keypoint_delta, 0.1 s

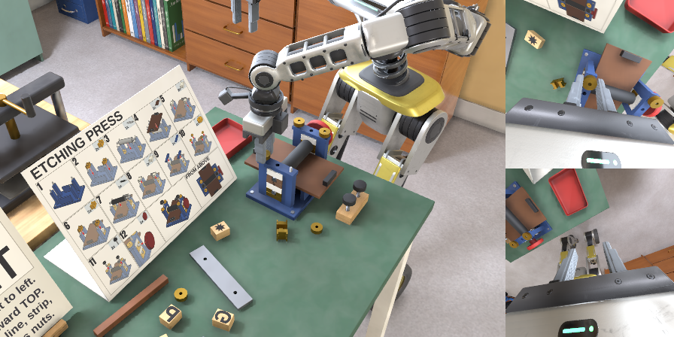R -17 639 1202, 1 100 0, -65 0 76, 48. L 27 789 903, 0 100 0, 48 0 88, 24. Base. Camera 1761, 0 68 73, 100 0 0

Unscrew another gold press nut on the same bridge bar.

R500500500500500500500500500 L500500500526500496473500504 B500500500
